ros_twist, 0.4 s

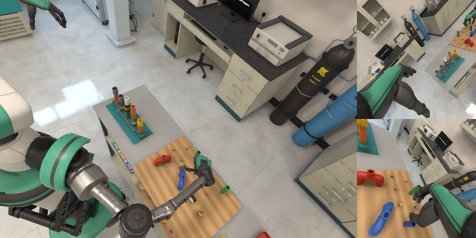R 261 -669 144, 0 0 -100, 100 9 0, 33, tips 15 23 124, 24 71 125, 7 70 125, -10 40 66, -21 39 60. L 480 133 565, 0 0 -100, -62 78 0, 96, tips 15 12 123, 21 -106 124, 4 -106 125, -13 -107 122, -28 -104 102. Base. Camera -155 -541 1111, 57 4 -82, 27 -95 15

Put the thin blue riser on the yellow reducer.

right_twist: {linear: {x: -0.047, y: -0.102, z: -0.059}, angular: {x: 0.00, y: -0.01, z: -0.06}}
right_gripper: {position: 0.033}
right_thumb: {thumb_x: 0.000, thumb_y: 0.000, thumb_z: 0.000}
right_index: {index_x: 0.000, index_y: 0.000, index_z: 0.000}
right_middle: {middle_x: 0.000, middle_y: 0.000, middle_z: 0.000}
right_ring: {ring_x: 0.000, ring_y: 0.000, ring_z: 0.000}
right_little: {little_x: 0.000, little_y: 0.000, little_z: 0.000}
left_twist: {linear: {x: 0.000, y: 0.000, z: 0.000}, angular: {x: 0.00, y: 0.00, z: 0.00}}
left_gripper: {position: 0.096}
left_thumb: {thumb_x: 0.000, thumb_y: 0.000, thumb_z: 0.000}
left_index: {index_x: 0.000, index_y: 0.000, index_z: 0.000}
left_middle: {middle_x: 0.000, middle_y: 0.000, middle_z: 0.000}
left_ring: {ring_x: 0.000, ring_y: 0.000, ring_z: 0.000}
left_little: {little_x: 0.000, little_y: 0.000, little_z: 0.000}
cmd_vel: {linear: {x: 0.000, y: 0.000}, angular: {z: 0.000}}
